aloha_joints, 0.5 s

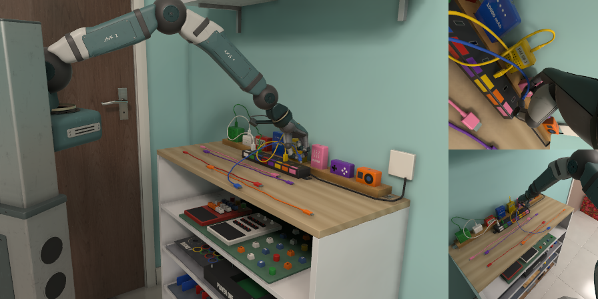R joints 51 59 75 5 -28, 503 -560 52, -15 -27 -95, 87 -49 0, 2, tips 19 34 106, 19 57 108, 7 45 64. Torso joints 712. Base. Camera -671 -816 376, 89 39 -24, 41 -91 1
[0.897, 1.034, 1.313, 0.087, -0.495, 0.02, 0.019, 0.034, 0.106, 0.019, 0.057, 0.108, 0.007, 0.045, 0.064, 0.712, 0.000, 0.000, 0.000]

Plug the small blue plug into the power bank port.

[0.883, 1.045, 1.308, 0.073, -0.506, 0.00, 0.019, 0.037, 0.105, 0.020, 0.052, 0.105, 0.007, 0.045, 0.063, 0.712, 0.000, 0.000, 0.000]
